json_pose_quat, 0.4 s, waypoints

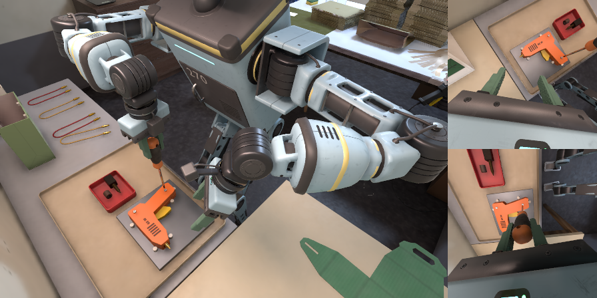R 397 101 233, 0 0 -100, -99 -11 0, 32. L 425 304 206, 36 -34 -87, -70 -72 -1, 68. Base. Camera 606 555 712, -50 -49 -71, -70 71 1
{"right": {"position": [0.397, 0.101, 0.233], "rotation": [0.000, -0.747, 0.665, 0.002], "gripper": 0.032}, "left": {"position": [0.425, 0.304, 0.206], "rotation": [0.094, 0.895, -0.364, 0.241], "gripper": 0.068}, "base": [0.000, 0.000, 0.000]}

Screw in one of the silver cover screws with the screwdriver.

{"right": {"position": [0.398, 0.101, 0.234], "rotation": [0.004, -0.964, 0.264, 0.003], "gripper": 0.001}, "left": {"position": [0.425, 0.303, 0.206]}}
